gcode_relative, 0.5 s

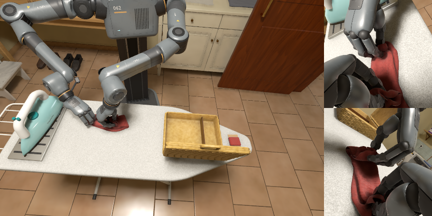R 513 -276 895, 19 15 -97, 76 60 24, 0, tips 17 45 121, 25 59 125, 6 58 124, -13 52 121. L 553 -166 928, -4 30 -95, -7 95 31, 0, tips 16 -44 121, 25 -58 124, 6 -58 124, -13 -53 121. Base. Camera 997 -73 1607, -55 18 -81, 23 97 5

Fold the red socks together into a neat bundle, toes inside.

T1 M100 (index) 0.0 -1.0 -0.4
T2 G91 G1 X-0.3 Y-2.5 Z-1.5 A0.0 B0.2 C-0.3 S33.7
T2 M100 (thumb) -5.4 53.3 19.5
T2 M100 (index) 3.1 -35.8 10.7
T2 M100 (middle) 0.0 -25.1 5.8
T2 M100 (ring) -1.2 -16.8 0.2
